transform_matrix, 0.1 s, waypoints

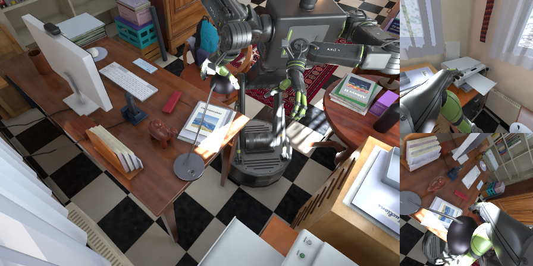R 337 -387 392, -4 33 -94, -68 -70 -22, 96, tips 15 -24 116, 21 115 119, 4 115 120, -13 116 116, -28 109 99. L 414 -188 336, 37 -61 -70, -92 -33 -20, 96, tips 15 25 116, 21 -118 116, 4 -119 118, -13 -120 114, -28 -116 93. Camera 969 -510 935, -61 5 -79, 8 100 0
right matrix: 0.730 -0.682 -0.039 0.337 -0.635 -0.698 0.331 -0.387 -0.253 -0.217 -0.943 0.392; gripper: 0.096; thumb: 0.015 -0.024 0.116; index: 0.021 0.115 0.119; middle: 0.004 0.115 0.120; ring: -0.013 0.116 0.116; little: -0.028 0.109 0.099
left matrix: 0.107 -0.922 0.372 0.414 -0.723 -0.329 -0.607 -0.188 0.682 -0.204 -0.702 0.336; gripper: 0.096; thumb: 0.015 0.025 0.116; index: 0.021 -0.118 0.116; middle: 0.004 -0.119 0.118; ring: -0.013 -0.120 0.114; little: -0.028 -0.116 0.093

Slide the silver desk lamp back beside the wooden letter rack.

right matrix: 0.732 -0.680 -0.030 0.338 -0.635 -0.698 0.330 -0.381 -0.246 -0.223 -0.943 0.376; thumb: 0.015 -0.021 0.118; index: 0.021 0.109 0.122; middle: 0.004 0.109 0.123; ring: -0.013 0.111 0.120; little: -0.028 0.107 0.100
left matrix: 0.107 -0.922 0.372 0.415 -0.723 -0.330 -0.607 -0.188 0.682 -0.204 -0.702 0.336; thumb: 0.014 0.025 0.116
